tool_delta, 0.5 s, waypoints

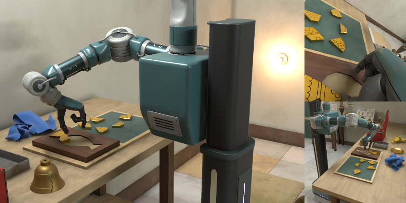R -276 493 1333, 10 99 7, 83 -13 54, 31, tips 16 15 124, 15 78 125, 6 44 74, -10 41 66, -21 39 60. Base. Camera 571, 0 29 96, 100 1 0

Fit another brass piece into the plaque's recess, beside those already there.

R544600511510497531501t500499500i500501500m500500500r500500499l500500499 B500500500
